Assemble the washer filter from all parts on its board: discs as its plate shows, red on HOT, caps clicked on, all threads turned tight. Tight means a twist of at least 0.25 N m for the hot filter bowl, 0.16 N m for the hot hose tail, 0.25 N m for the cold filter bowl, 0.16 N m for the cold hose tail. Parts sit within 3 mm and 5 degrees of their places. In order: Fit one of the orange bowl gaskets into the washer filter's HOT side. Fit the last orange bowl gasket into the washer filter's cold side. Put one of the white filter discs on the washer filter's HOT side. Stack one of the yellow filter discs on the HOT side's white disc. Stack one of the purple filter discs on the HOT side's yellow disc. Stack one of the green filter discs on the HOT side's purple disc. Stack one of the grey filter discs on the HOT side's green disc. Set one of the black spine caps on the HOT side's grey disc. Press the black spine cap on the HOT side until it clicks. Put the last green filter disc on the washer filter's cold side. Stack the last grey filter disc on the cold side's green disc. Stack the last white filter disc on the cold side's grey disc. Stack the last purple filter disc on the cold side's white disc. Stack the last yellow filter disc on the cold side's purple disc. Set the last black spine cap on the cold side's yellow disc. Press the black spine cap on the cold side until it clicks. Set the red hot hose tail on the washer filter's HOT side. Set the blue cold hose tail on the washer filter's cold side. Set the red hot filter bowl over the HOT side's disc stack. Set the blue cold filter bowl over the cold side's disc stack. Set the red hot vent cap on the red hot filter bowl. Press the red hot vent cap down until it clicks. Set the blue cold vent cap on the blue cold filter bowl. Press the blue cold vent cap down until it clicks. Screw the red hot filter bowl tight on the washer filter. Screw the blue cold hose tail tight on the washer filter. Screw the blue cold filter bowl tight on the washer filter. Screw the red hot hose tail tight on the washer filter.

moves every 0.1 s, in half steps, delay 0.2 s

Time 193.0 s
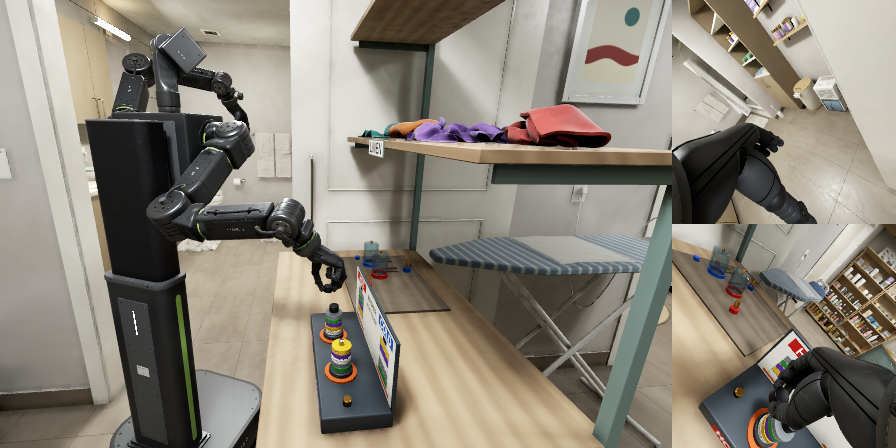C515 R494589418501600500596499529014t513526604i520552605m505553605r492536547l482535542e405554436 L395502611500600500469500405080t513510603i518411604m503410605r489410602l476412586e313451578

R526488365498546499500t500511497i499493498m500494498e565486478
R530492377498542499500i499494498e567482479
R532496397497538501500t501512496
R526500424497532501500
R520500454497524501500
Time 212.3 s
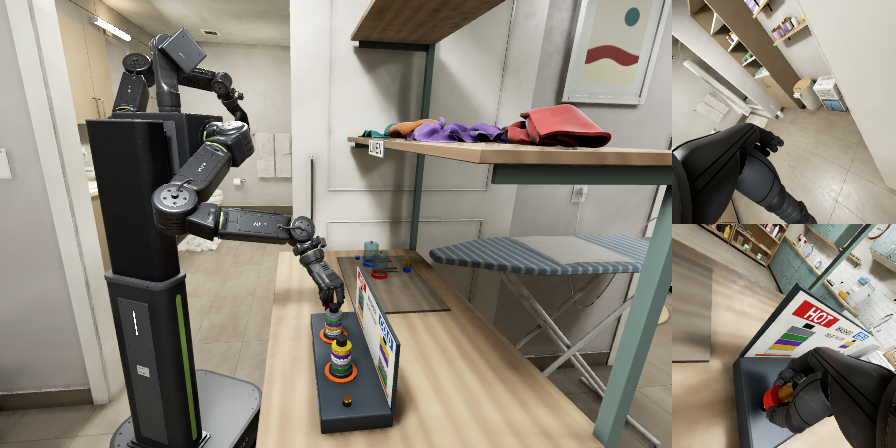C515 R496608432500600500577500436019t513521604i520553606m505553605r491536547l482535543e405548432 L395503611500600500469500405080t513510603i518411604m503410605r489410602l476412586e313451578

R498512499498502499500
R498508499498512499500
R498504499500524500500
R500502500500542500500
R500500500500554500500
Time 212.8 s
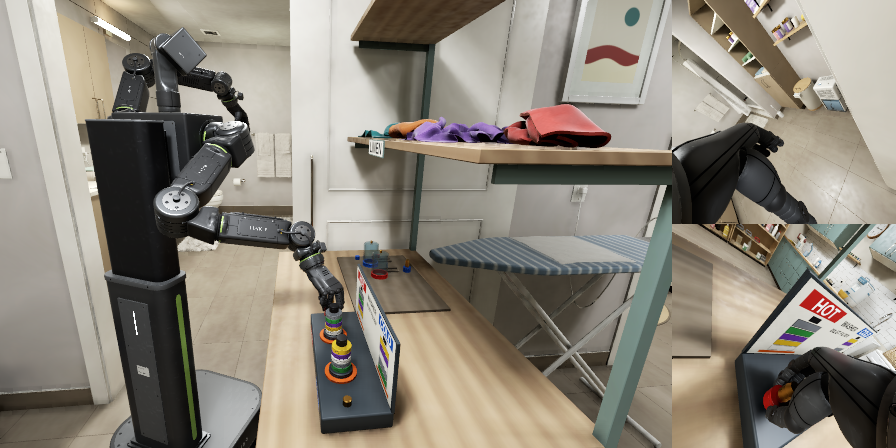C515 R496611432500600500575500434019t513521604i520553606m505553605r491536547l482535543e406551433 L395503611500600500469500405080t513510603i518411604m503410605r489410602l476412586e313451578

R500500500500546500500
hold
hold
hold
hold
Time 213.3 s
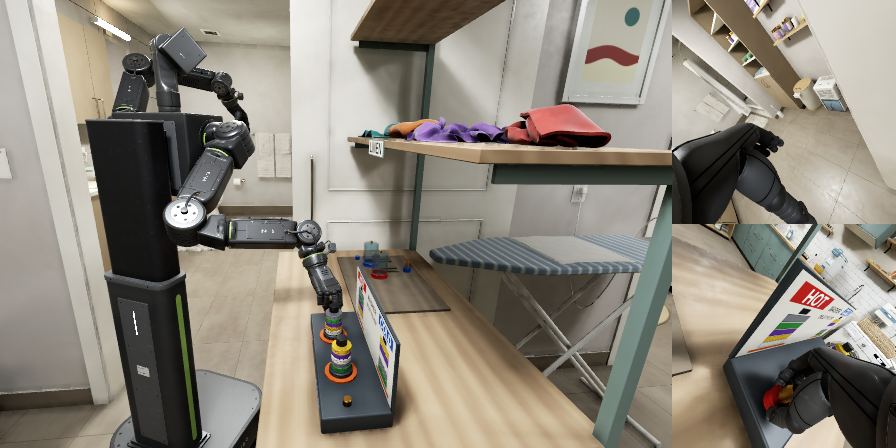C515 R496611432500600500555500416019t512521604i520553606m505553605r491536547l482535543e408557437 L395503611500600500469500405080t513510603i518411604m503410605r489410602l476412586e313451578

Rt502515497i499492498m500494498
Rt501505499i500497499m500498499
Rt500499500i500501500m500501500
R499498502t500499500i500502500m500501500
R499488502500498500500t500499500i499502500m500502500e501490490
R497476503500494500500t500498500i500502500m500502500
R495458507500486500500t501495500i500507500m500507500r500500501l500499501
R492444512500478500500t501490500i500512500m500513499r500498503
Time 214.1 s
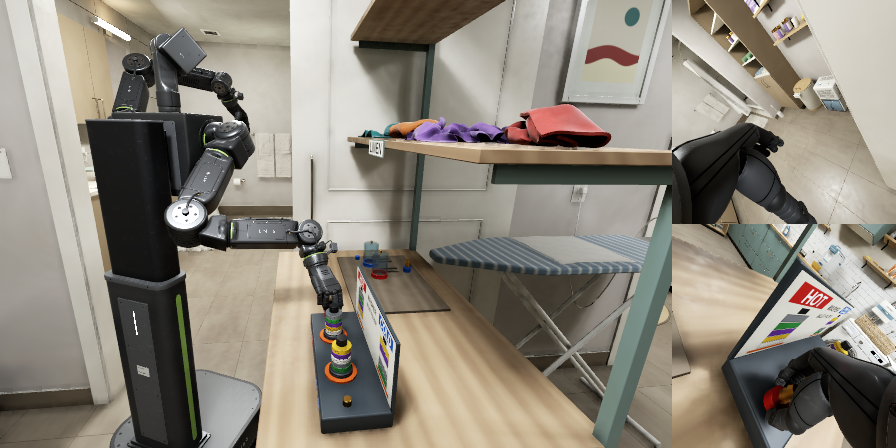C515 R496610432500600500555500416024t512518605i520555606m505556606r491536547l482535543e409556436 L395503611500600500469500405080t513510603i518411604m503410605r489410602l476412586e313451578

R490436522500468500500t501487500i500516499m500517499r500499505l500498504
R489434532500460500500t500488500i500514500m500515500r500499503l500499503e482434466
R492438542500454500500t500493500m500508500r500500502l501499505e483436469
R496444547500452500500i500504500r500500502e486452478
R504452556502450501500l501499503e491476490
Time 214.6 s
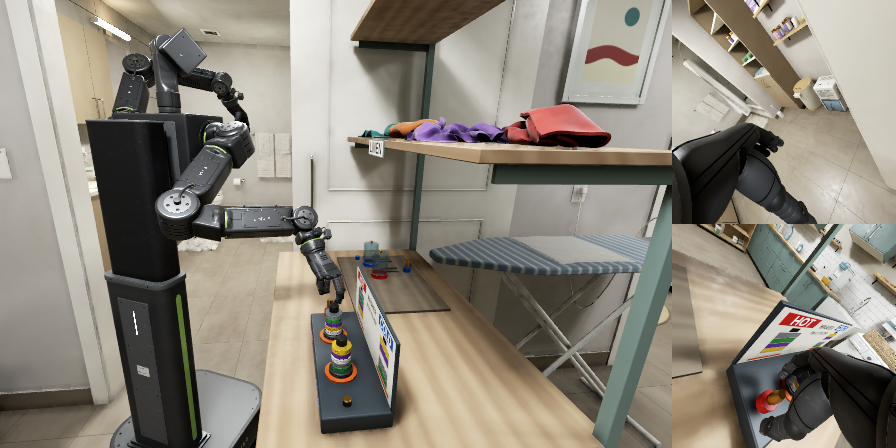C515 R495599436500600499569499428056t513504605i520573606m505574605r491534551l481533546e405546431 L395503611500600500469500405080t513510603i518411604m503410605r489410602l476412586e313451578

R511458561502448501500r500500502l500500502e499492497
R518462565500448500500r500500502l500500501e510498497
R522466571500448500500e519510500
R529470576500450500500e532526507
R536474580502450501500r500500501e544528507
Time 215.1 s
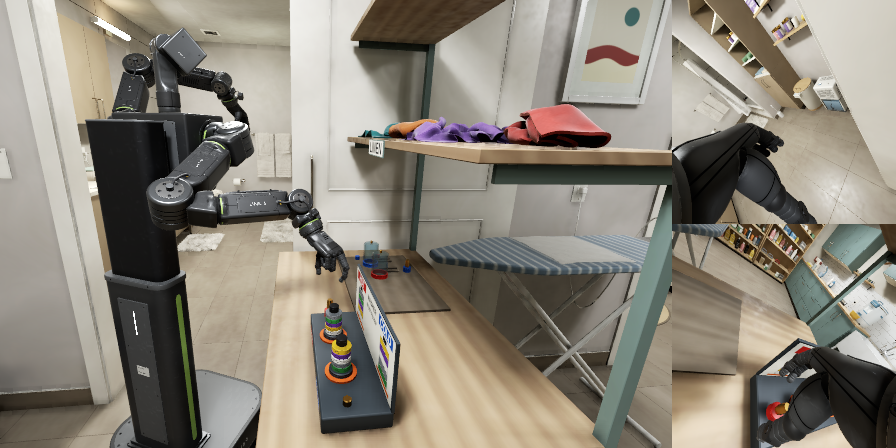C515 R496590448500600499590500456060t513503605i520575606m505575605r491534554l482533550e405544429 L395503611500600500469500405080t513510603i518411604m503410605r489410602l476412586e313451578

R545478585502450501500
R551482590500450500500
R560486597500450500500
R567488601500448500500e602524510
R575492606501448498500e614528520
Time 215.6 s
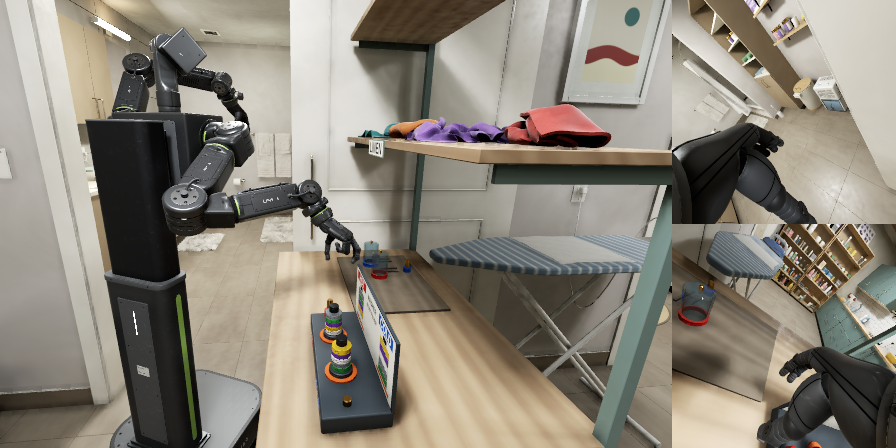C515 R504586464500600499599500489060t513503605i520575606m505575605r491534555l482533550e418547429 L395503611500600500469500405080t513510603i518411604m503410605r489410602l476412586e313451578

R583494609503450499500
R589498609503452499500
R594502609503454499500
R597508605501456498500e628506553
R599510604501458498500e621514567
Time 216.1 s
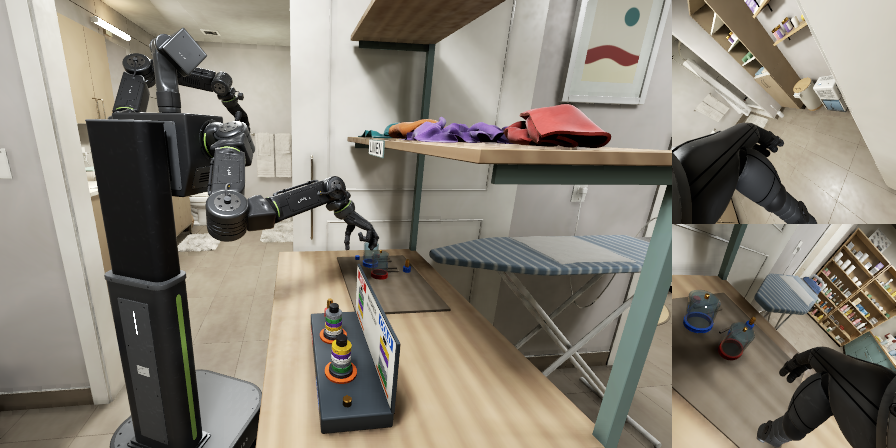C515 R520585486499600500597501524060t513503605i520575606m505575605r491534555l482533550e442550434 L396503611500600500469500405080t513510603i518411604m503410605r489410602l476412586e313451578

R603514601501462498500e618508575
R604520597501462498500
R605526594501464498500
R605534587501464498500
R605544581501464498500
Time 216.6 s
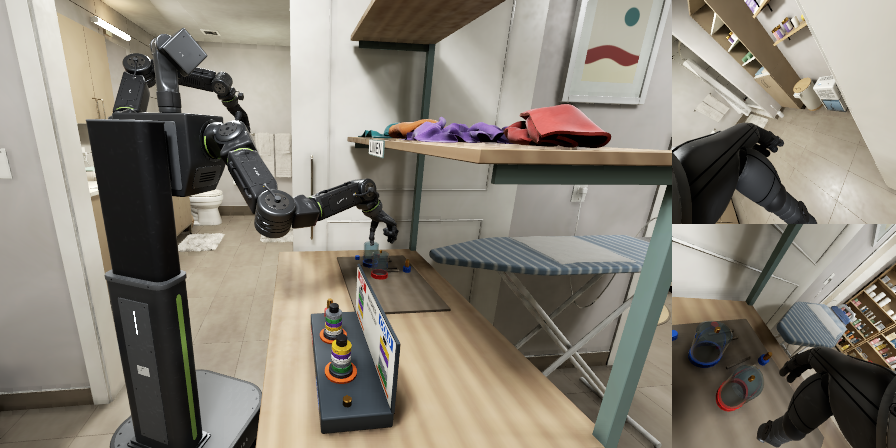C515 R541588507499600500587501550060t513503605i520575606m505575605r491534555l482533550e466550448 L396503611500600500469500405080t513510603i518411604m503410605r489410602l476412586e313451578

R600554573501464498500
R585560555501468498500
R567562538501472496500
R542554519501478496500
R522546510501484496500
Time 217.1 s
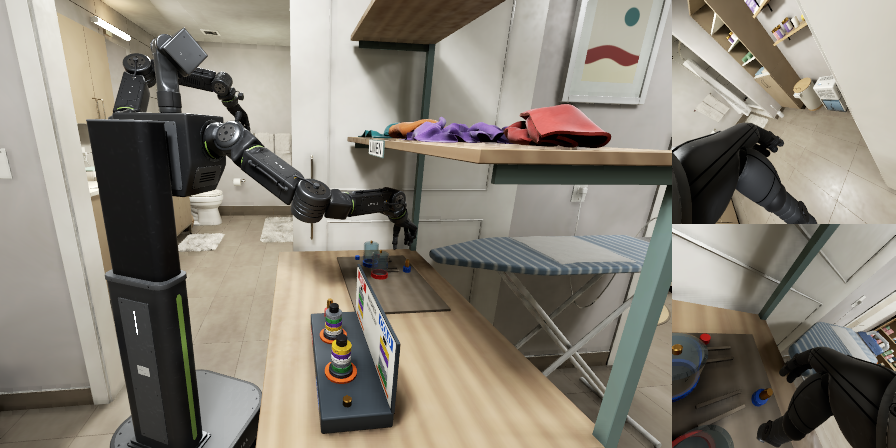C515 R560599522498600499571501570060t513503605i520575606m505575605r491534555l482533550e484546468 L396503612500600500469500405080t513510603i518411604m503410605r489410602l476412586e313451578

R508532503
R500522500
R498510499500498500500
hold
hold
